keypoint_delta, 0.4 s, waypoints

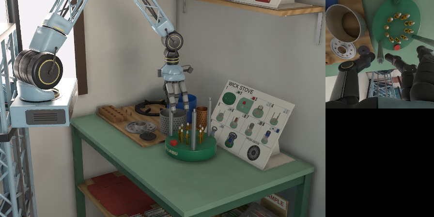R 41 698 1995, 0 100 0, 34 0 -94, 26, tips 0 -25 176, 30 105 171, 0 25 178, -30 105 171. Base. Camera 1717, 0 34 94, 100 -1 0

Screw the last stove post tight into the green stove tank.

R500499500470500476532500525t500498500i500519487m500501500r500519488 B500500500
